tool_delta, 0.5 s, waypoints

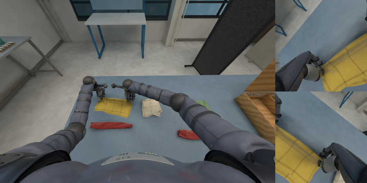R -79 663 377, -7 89 -44, 8 45 89, 0, tips 16 43 122, 22 58 125, 4 57 125, -13 53 122, -28 55 109. L -305 673 408, -8 89 -45, -14 -45 -88, 0, tips 16 -44 122, 20 -58 125, 4 -57 124, -12 -54 122, -28 -55 109. Base. Head 0 54. Camera 715, 0 81 58, 100 0 0

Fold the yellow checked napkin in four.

R497541497505501500500t500508497i499494498m500498499r500501500l500501500 L500458497495500500500t501493496i500508497m500502499r500500500l500499500 B500500499 E500500
